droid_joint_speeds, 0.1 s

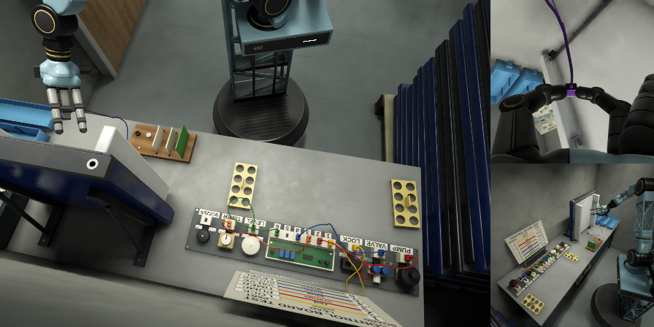R joints 76 28 6 100 49 29 -132, 424 -721 341, 54 -33 -77, 81 45 38, 13, tips 0 -21 158, 30 125 157, 0 15 159, -30 126 155. Torso joints 464. Base. Camera 993 -209 1140, -36 3 -93, 15 99 -3

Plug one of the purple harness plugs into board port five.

[-0.20, -0.02, -0.26, -0.42, -0.56, 0.62, 0.43, 1.00, 0.000, 0.000, 0.000, 0.000, 0.000, 0.000, 0.000, 0.000, 0.000, 0.000, 0.000, 0.000, 0.000, 0.000, 0.000, 0.00]
